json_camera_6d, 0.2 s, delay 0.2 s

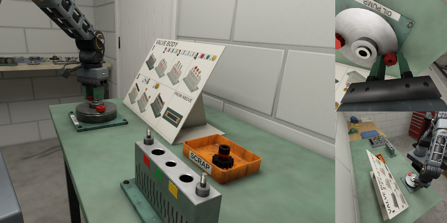R -259 -53 827, -4 95 32, -89 -18 42, 33. Camera 297, 4 -94 -33
{"arm": {"position": [-0.259, -0.053, 0.827], "rotation": [-0.456, 0.270, -0.848, -0.889, -0.180, 0.421], "gripper": 0.033}}

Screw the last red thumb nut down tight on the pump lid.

{"arm": {"position": [-0.267, -0.054, 0.827], "rotation": [0.477, 0.298, -0.827, -0.878, 0.119, -0.463], "gripper": 0.033}}
